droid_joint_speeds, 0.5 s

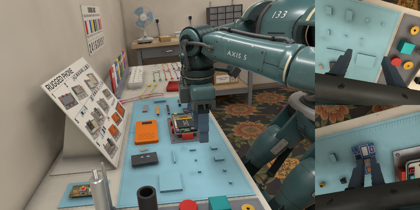R joints 77 46 -93 122 -104 84 -103, 362 -153 23, 1 0 -100, 0 100 0, 14. L joints 78 64 -70 116 89 -100 51, 402 284 134, 0 0 -100, 0 100 0, 62. Torso joints 305. Base. Camera 497 817 408, 0 -94 -35, -100 3 -9

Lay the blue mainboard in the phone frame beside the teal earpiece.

[0.08, -0.03, 0.07, 0.01, 0.12, 0.09, 0.02, 0.91, 0.00, 0.00, 0.00, 0.00, 0.00, 0.00, 0.00, 0.44, 0.000, 0.000, 0.000, 0.000]
